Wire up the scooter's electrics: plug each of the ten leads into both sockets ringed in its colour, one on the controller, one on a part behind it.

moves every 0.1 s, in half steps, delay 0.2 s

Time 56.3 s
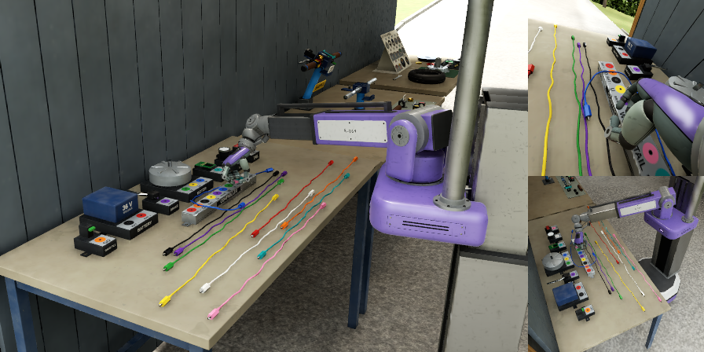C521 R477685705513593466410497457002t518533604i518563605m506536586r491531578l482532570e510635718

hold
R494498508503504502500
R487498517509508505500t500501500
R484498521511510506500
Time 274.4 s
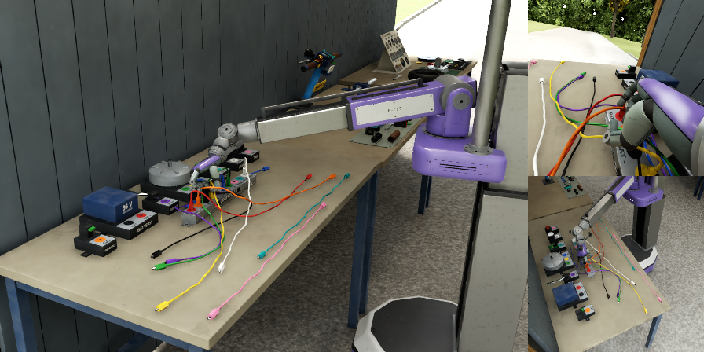C521 R455678668510586449418478447011t517526604i517569605m506536587r492531578l482532570e494638712

R557500423503444558500
R557500420502444560500
R557498420504444561500t501500500
R558498421504444561500
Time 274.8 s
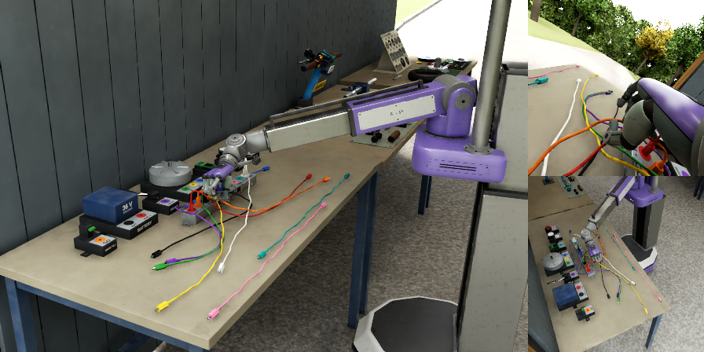C521 R466679652492587451460453422011t517526604i517569605m506536587r492531578l482532570e502642703

R558498421502444560500
R557500423503444558500
R558500421503444558500
R559500424503446558500
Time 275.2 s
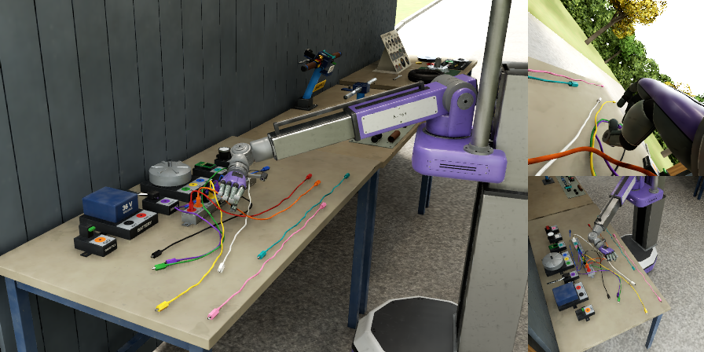C521 R477679635475580446516448416011t518527604i517569605m506536587r492531578l482532570e506645691

R556500427503448558500
R552500429503448555500
R546498437503454548500
R540498448502462540500
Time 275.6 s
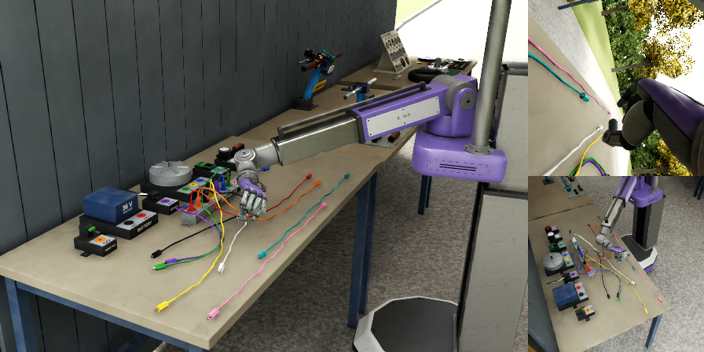C521 R489679619466569436564467431011t518527604i517569605m506536587r492531578l482532570e509645678

R533500460501472531500
R523504470500478523500
R513510483502486514500
R509514492501492508500
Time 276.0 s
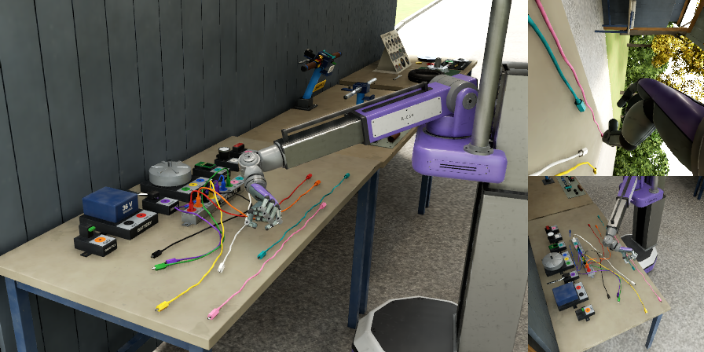C521 R497679608465560428585488449011t518527604i517569605m506536587r492531578l482532570e512643666

R505512496
R503508500
R502504501
hold
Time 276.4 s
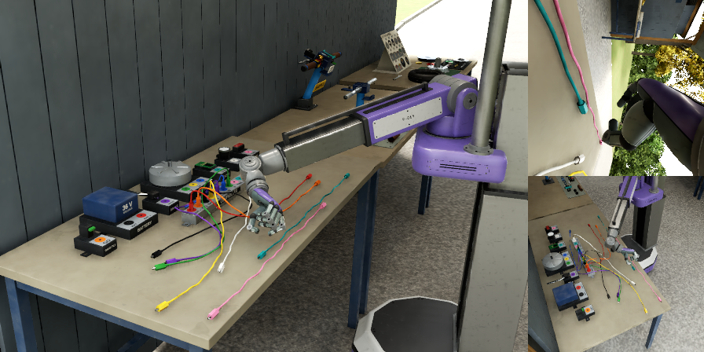C521 R498682606466558426589493454011t518527604i517569605m506536587r492531578l482532570e512645663

hold
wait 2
R502508501t500501500i500498500
R500520500i500499500
R501532498500502500500t500507498i501493497m500499498r500500498l500500499
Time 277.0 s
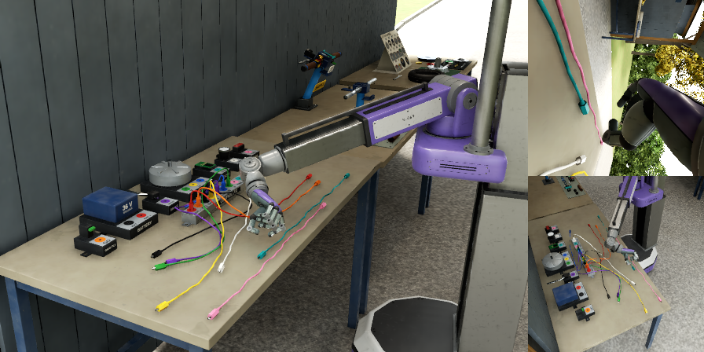C521 R498682606466558426589493454011t518527604i517569605m506536587r492531578l482532570e512645663

R501538496t500501500i500498500m500501500r499500500l500500501
R501542496500502500500t500501500i500498500m500501500
R501544498t501507497i502492496m500499498r500499497l501500499
R502540501t500499500i500499500m500500501r500500499l500500501
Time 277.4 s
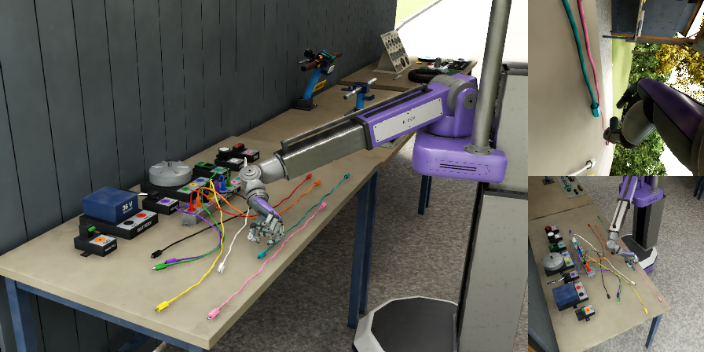C521 R498690605466558427588493453006t518530604i518565605m506536586r491531578l482532570e512651662

R502534501t500499501i500502501m500500501
R502526501
R502514501
R502506501t501499501
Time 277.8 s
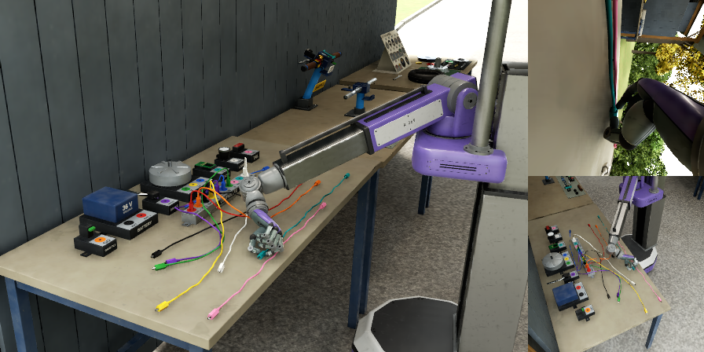C521 R498698605465558427588493453004t518531603i518564604m506536587r491531578l482532570e512659662

hold
Ri499501501
Rt503498502
Rt503500501i500499500
Rt502504501i500495499
Ri501495499
hold
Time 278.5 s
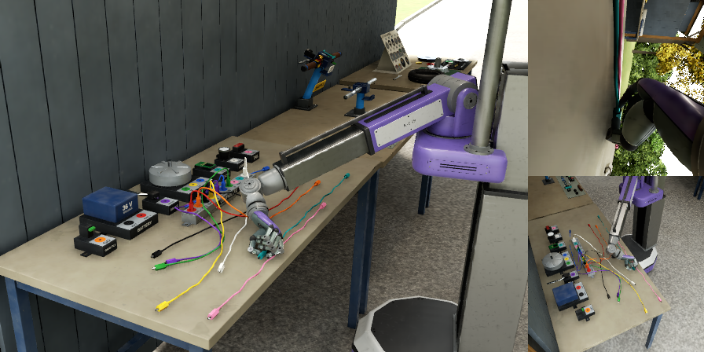C521 R498699605465559427588493453004t515531603i518565605m506536587r491531578l481532570e512660661

Ri501495499
Rt502499500i500498499
Rt503502499i501496498m500499497r500499497l501500498
Rt502505497i501493496m500498496r501499496l502499496
Rm500498496r501499496
R500502503t502506498i501493497m500498496r500499496l502500496
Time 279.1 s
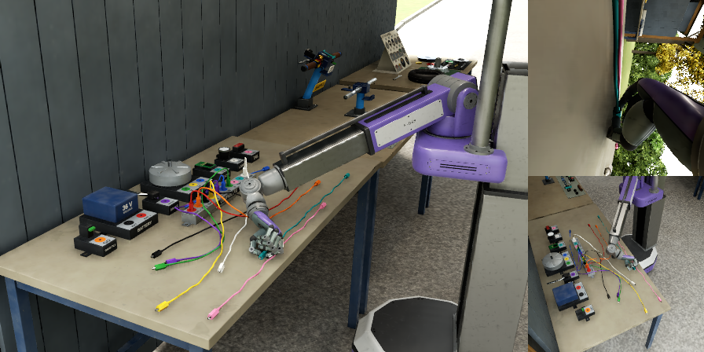C521 R498699604465559427588493453000t515534603i518562604m506536586r491531578l482532570e512660661

Rm500498496r500499496l502500496
R500500503i501493497m500499496r500499496l501500496
R500498503m500499496r500499496l501499496
R500490503i501492497m500499496r500499496l500499496
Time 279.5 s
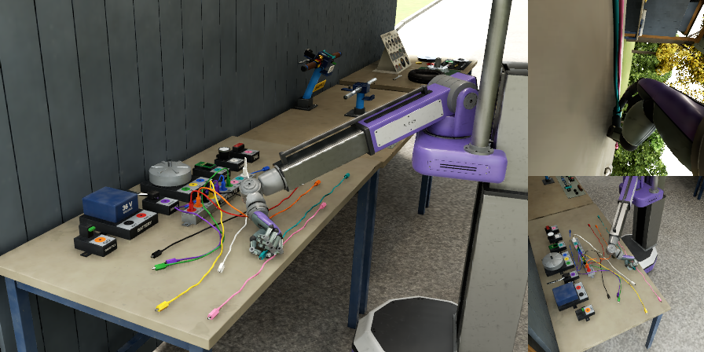C521 R498699605465559427588493453000t516535603i518562604m507533581r492530573l483531564e512660661

R500478503500500500500m500499496r500499496l500500497
R500470503i501494498m500499496r500499496
R500470503t501503498i501497499m500500496r500500496l500501499
R502480501t500502498m500501498r500501498l500501500
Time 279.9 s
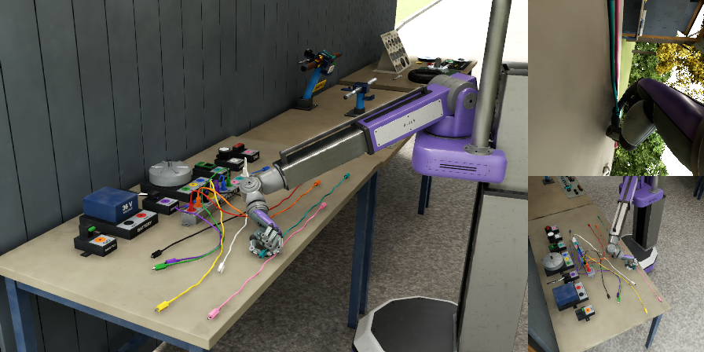C521 R498697605465559427588493453000t517535604i519561604m507532576r492528568l483530559e512658662

Rm500501500l501500502
Rm500501502
Rl500500503
Rt500503498i500496498m500500502r499501500
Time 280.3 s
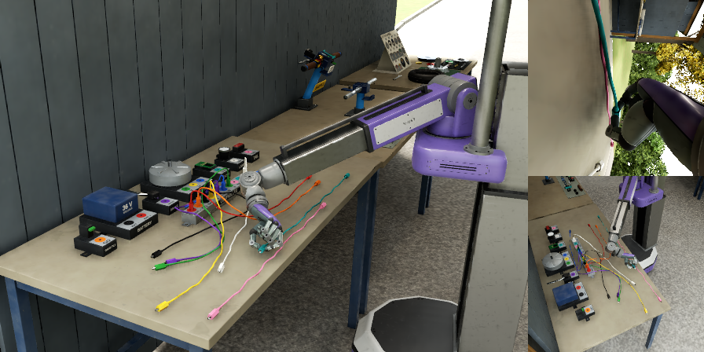C521 R498693605465559427588493453000t517535604i519561605m507533572r492529566l483531558e512655662

R502494501t500506496i501493496
R502488501t500509495i501490495m500500499r500500498l501500500
R502478504500502500500m500500497r500500496l501500499
R501470508500504497500t501510494i502490495m500500497l501500498
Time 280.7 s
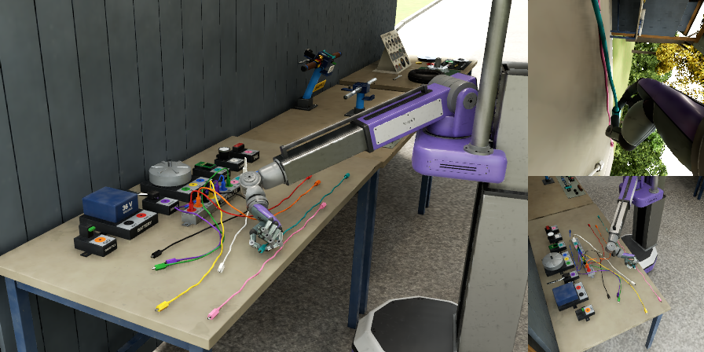C521 R498693605465559427588493453000t517535604i519561604m507533575r492530568l483531560e512655662

R498468519499506492500m500500497
R497472530500510487500r500500497
R496474545499516482500
R495474556497524475500
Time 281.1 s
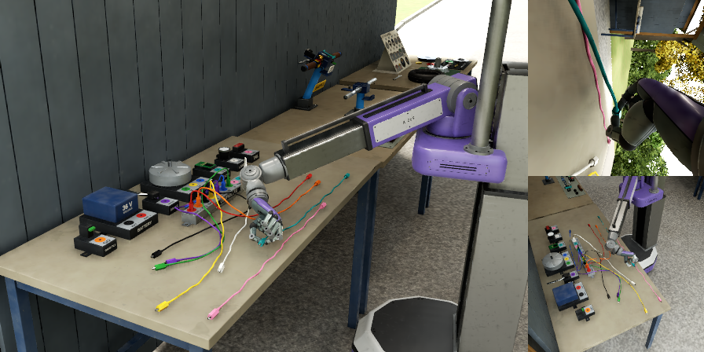C521 R498688607465560428586490450000t517535604i519560604m507533571r492529565l483531558e512651664

R490472573497530468500
R488472584498534463500
R486468597497538458500t500513492i502489494l501500500
R486466607497542452500t501515491i503488493
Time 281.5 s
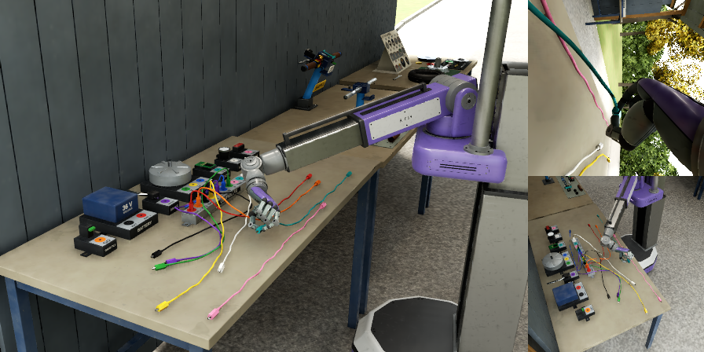C521 R496683618465565433574476438000t517535604i519560604m507533570r492529564l483531557e514648675

R483466613496546449500t501517489i503486492
R483468618496548449500t503518487i501485490
R484470619496548449500t504519486i498484489
R485472617496546449500t505521485i503483488
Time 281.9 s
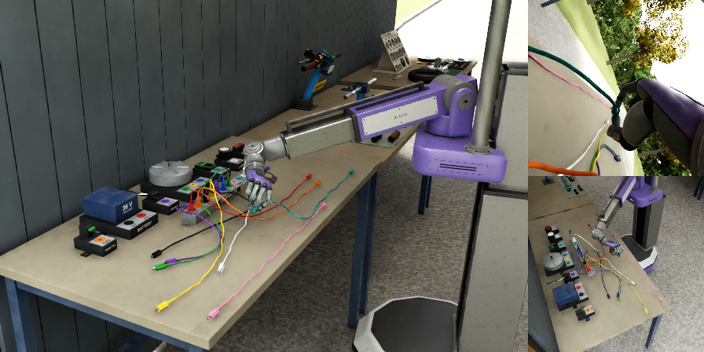C521 R492677640470576442541455421000t515536604i524558604m507533570r492529564l483531557e516644695

R485474615496546449500
R485476615497546448500
R484478616497546448500
R485482617496546449500
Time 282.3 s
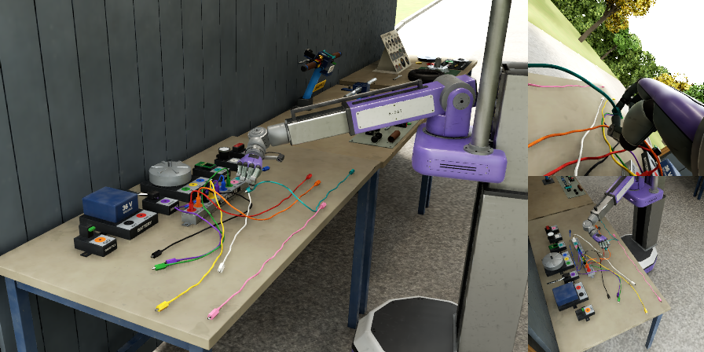C521 R488672665482584448493446416000t516536605i519559604m507533570r492529564l483531557e520638715

R485484617497548448500
R485486617497548448500
R485488617499546449500
R485490617497546448500
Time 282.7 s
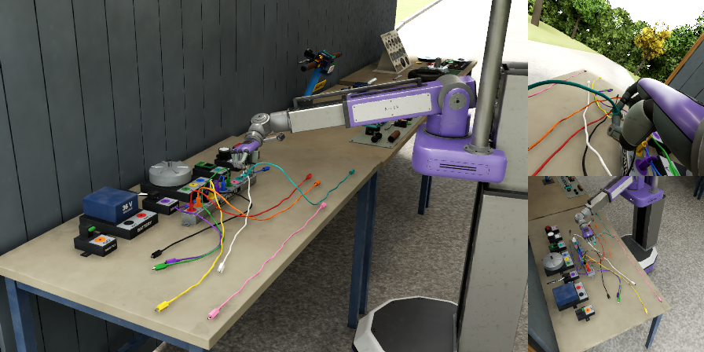C521 R485668689498587450447457427000t516536605i519559604m507533570r492529564l483531557e522633733

R486490610498544450500t504521483
R488494604498542453500
R491498591499536459500
R490500578500530464500
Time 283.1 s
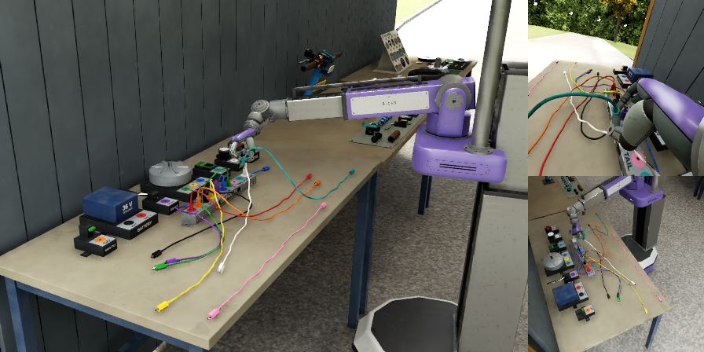C521 R481666713513584447415482451000t516536605i519559604m507533570r492529564l483531557e521627750

R492510562501526473500
R495522549501520478500
R499540534499514484500t503520483i503484490m500500499
R500554523500508490500t502516487i502488494r499500498l500500499
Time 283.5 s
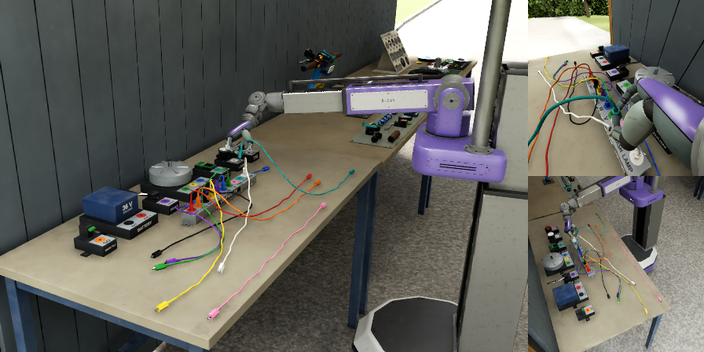C521 R479667729521579442404506473000t516536605i519559604m507533570r492529564l483531557e518625761

R501558511501504496500t501511491i501493497m500499499r499499498
R500554503t502510494i500490494
R502538501i499489493r500500499l501500501
R502524501
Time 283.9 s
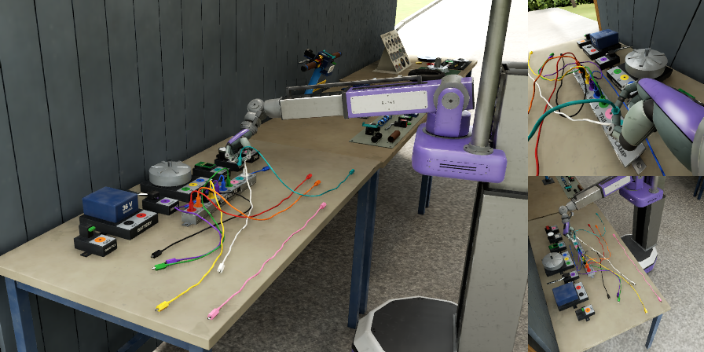C521 R478677734524577440403514480000t516537604i522560605m507532570r492529563l483531556e517633765

R502508501
hold
hold
hold
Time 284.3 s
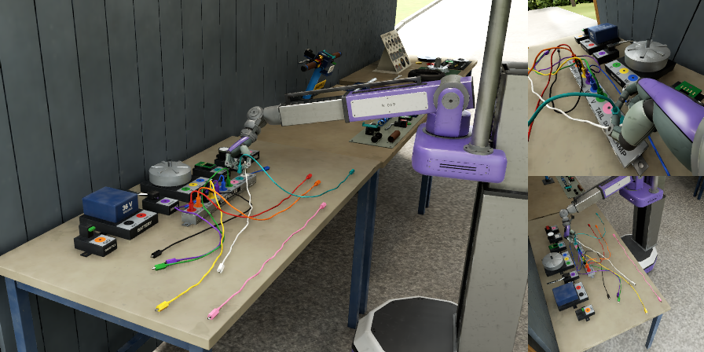C521 R478684734523577441403514480000t517536604i521559604m507532569r492529563l483531556e517638765

hold
hold
R502502501497500498500
R502506501495500496500
R500508503495500494500
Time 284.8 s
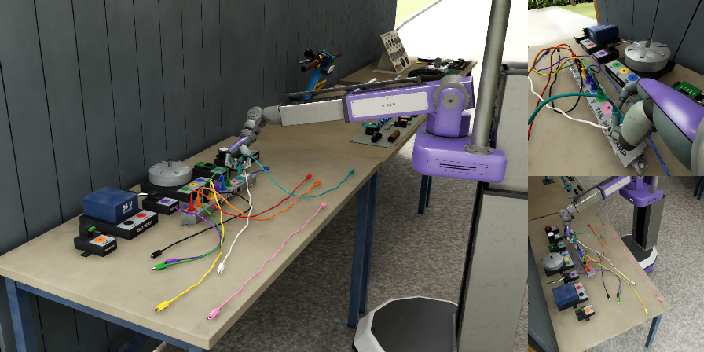C521 R478683734523577441403514480000t517536604i521559604m507532569r492529563l483531556e517638765

R500508503496500495500
R502506501497500498500
hold
hold
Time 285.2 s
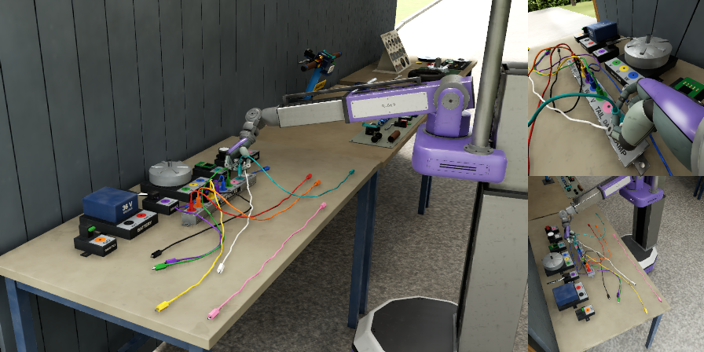C521 R478685735526574438404517480000t517536604i521559604m507532569r492529563l483531556e515640766

R502498501
hold
R502500501498500499500
R502502501
R502506501
R502508501
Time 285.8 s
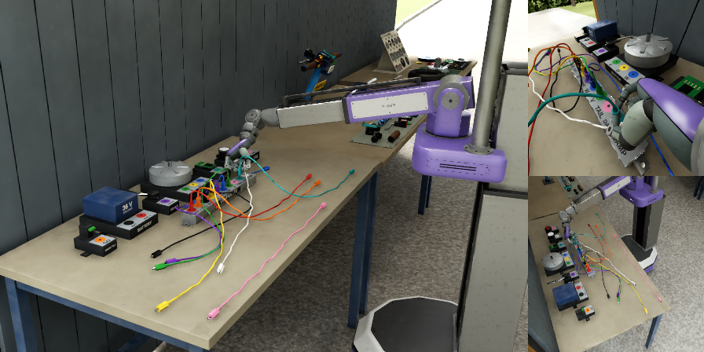C521 R478686735527574438404517479000t517536604i521559604m507532569r492529563l483531556e515641766

R503508500
R504504501
R503504502t502513492i500488492m500501501
R500504503t502515491i500486491
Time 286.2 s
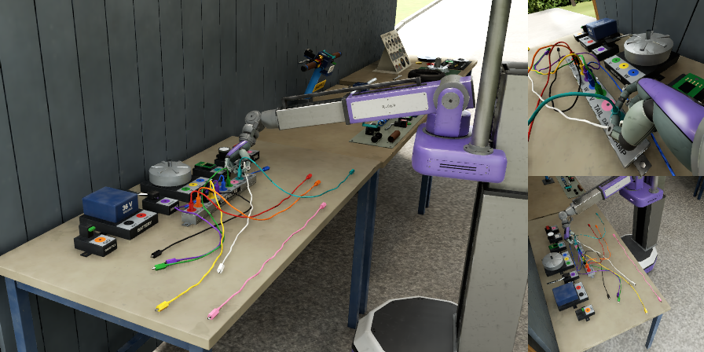C521 R478687735527573437404518479000t517536604i521559604m507532569r492529563l483531556e514642767

R497504500t502517489i501485490
R498504499t502519488i502483489
R501506496t503521486i503482487
R504506498t503522485i504481486
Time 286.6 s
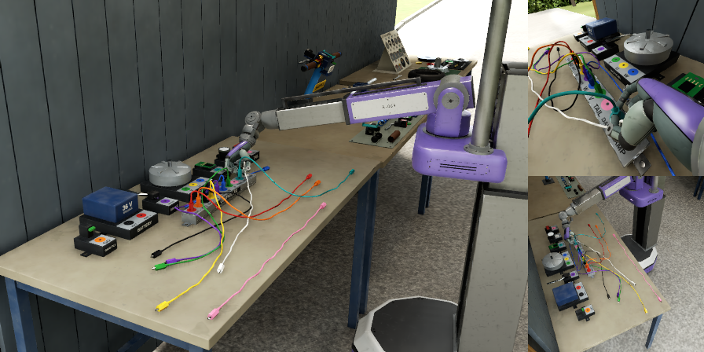C521 R478688735527573438404518479000t518536604i520558603m507533570r492529563l483531556e514643767

hold
Ri504481487
R504504498
hold
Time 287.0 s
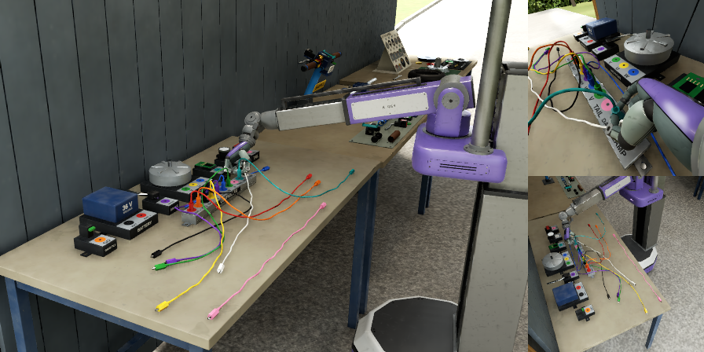C521 R478688735527573438404517479000t519536604i519558603m507533570r492529563l483531556e514643767

Rt502525482i504479484r499500500
R504510501t503528477i506477480
R503516502t503529477i505476480
R504518501
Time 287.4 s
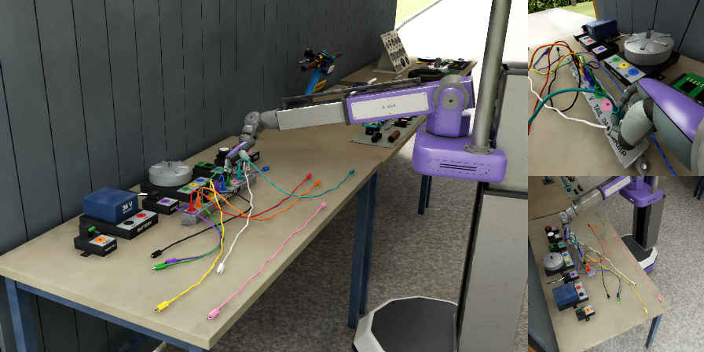C521 R478688734527573438404517479000t519536604i520558603m507533570r492529563l483531556e514643766

R504522501i506476480
R504524498
R504524498498500499500
R504522498
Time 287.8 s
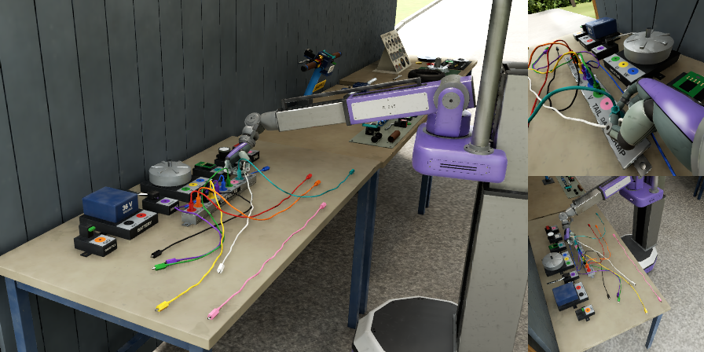C521 R478689735526574438404517479000t520536604i520558602m507533570r492528564l483531556e514644767

hold
hold
R503512500
R503502500
R503494500500500500500
